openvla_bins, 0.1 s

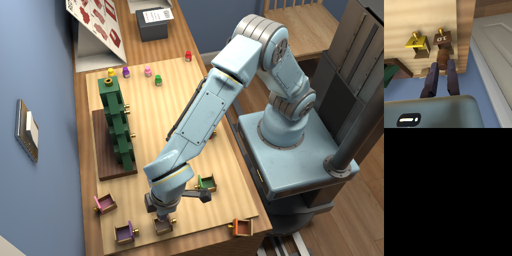R -71 207 808, -13 63 76, 33 75 -57, 18. Camera 1678, 0 -61 -79

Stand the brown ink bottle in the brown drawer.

128 128 128 128 128 128 50
